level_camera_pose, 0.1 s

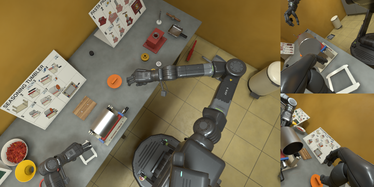R -42 985 352, -46 89 1, -89 -46 2, 33, tips 15 23 125, 23 70 125, 6 70 126, -10 40 66, -22 39 60. L -342 1126 -15, 1 100 2, -76 2 -65, 96, tips 15 12 123, 23 -103 125, 6 -106 125, -10 -40 66, -21 -39 60. Base. Camera 1225, -1 96 29, 100 1 0
R490746338454589501411454502033t500500500i500500500m500500500r500500500l500500500 L415782246501600502424502435096t500500500i500500500m500500500r500500500l500500500 B500500500

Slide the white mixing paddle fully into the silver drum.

Rt500500499i500499500l501500499 L415783246500600501421500439096i500497499
